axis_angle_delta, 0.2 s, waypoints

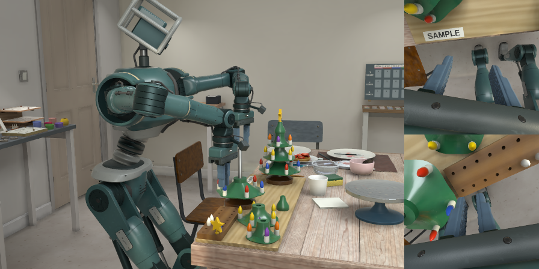R 388 -191 123, 0 0 -100, -22 -98 0, 16. L 356 173 184, 0 0 -100, -33 -94 0, 55. Base. Camera 787 -1558 535, -32 93 -18, 95 32 -2

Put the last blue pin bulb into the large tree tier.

right position: 0.5 -2.3 -0.4; rotation: 0.00 0.00 -1.00 9.0
left position: 0.0 0.0 0.0
